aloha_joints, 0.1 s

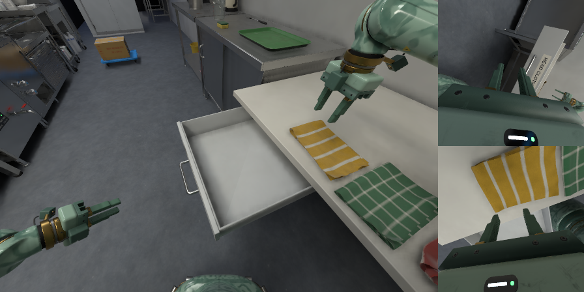R joints 116 52 -86 90 142 -128 -18, 574 -312 931, -2 0 -100, -98 -22 2, 50. L joints 34 98 -79 123 -112 -25 89, 379 338 703, 62 -57 -54, 40 -37 84, 32. Torso joints 167. Base. Head 0 50. Camera 225 0 1193, 64 0 -77, 0 -100 0
[0.588, 1.709, -1.379, 2.154, -1.963, -0.428, 1.546, 0.29, 2.033, 0.899, -1.499, 1.567, 2.481, -2.229, -0.310, 0.46, 0.167, 0.000, 0.000, 0.000, -0.001, 0.872]

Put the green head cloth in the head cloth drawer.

[0.588, 1.709, -1.379, 2.153, -1.965, -0.429, 1.548, 0.29, 1.954, 0.817, -1.459, 1.369, 2.405, -2.236, -0.491, 0.46, 0.167, 0.000, 0.000, 0.000, -0.001, 0.872]
